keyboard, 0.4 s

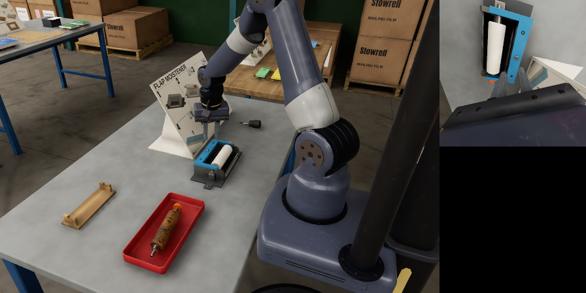R -24 578 969, -1 100 8, -99 0 -14, 25. Base. Camera 684, 1 54 84, 100 -1 0

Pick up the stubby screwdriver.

> d41 r14 w53 i11 q12 j1 z29
